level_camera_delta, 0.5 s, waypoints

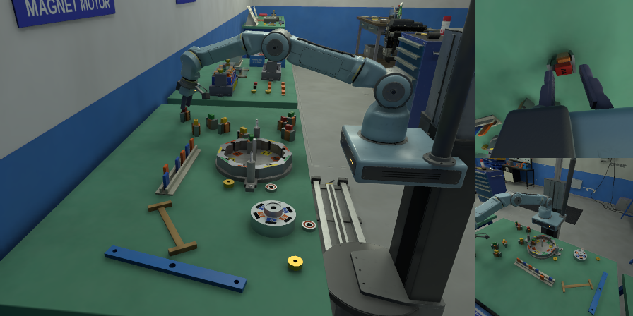R -214 430 1399, -26 96 9, 34 0 94, 36. Base. Camera 498, 0 43 90, 100 -1 0

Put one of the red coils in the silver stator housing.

R498513504500500500464
